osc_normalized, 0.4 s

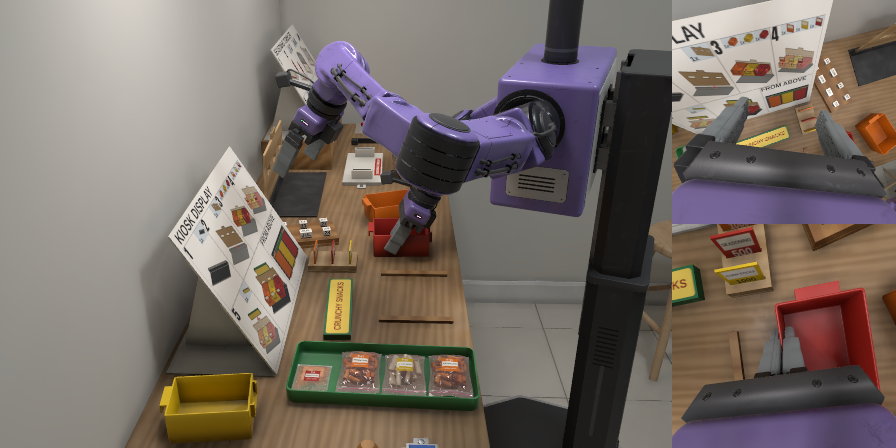R 352 93 29, 45 19 -87, 39 -92 0, 7. L 469 289 284, 50 -4 -87, -9 -100 0, 94. Base. Camera -128 1340 725, 40 -81 -43, -90 -43 -3

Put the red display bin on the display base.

[0.009, 0.000, 0.072, 0.000, 0.000, 0.000, 1.00, 0.000, 0.000, 0.000, 0.000, 0.000, 0.000, -1.00, 0.000, 0.000, 0.000]
